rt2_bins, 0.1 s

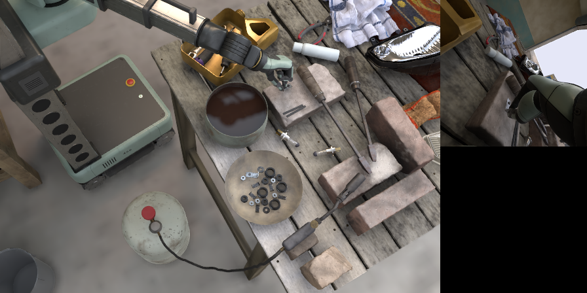R 458 -691 982, 3 -50 -87, 99 -11 10, 0, tips 15 41 124, 16 53 126, 6 45 63, -10 43 55. Camera -105 -1120 2093, 24 31 -92, 81 -58 1

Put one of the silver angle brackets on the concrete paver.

0 128 128 125 128 128 128 255 128 128 128 128 128 128 128 128 128 128 128 128
